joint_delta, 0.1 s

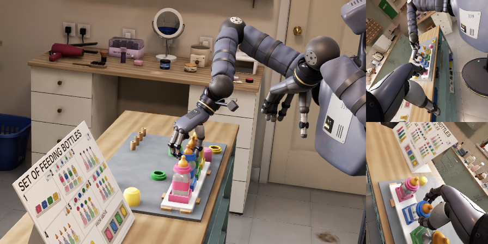R joints 121 48 -128 125 59 -53 78, 500 -165 128, 0 0 -100, 98 19 0, 42, tips 15 16 125, 24 74 125, 6 74 126, -10 43 56, -22 41 51. L joints 95 64 -55 115 127 -90 -21, 370 200 343, 0 0 -100, -9 100 0, 96, tips 15 12 123, 21 -106 124, 4 -106 125, -13 -107 122, -28 -104 102. Torso joints 662. Camera 1022 1429 784, -29 -91 -32, -96 28 7

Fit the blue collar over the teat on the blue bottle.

R441433576496504277771485t502522496i499488498m500491497r500499500l500500500 L500500500499500499499500
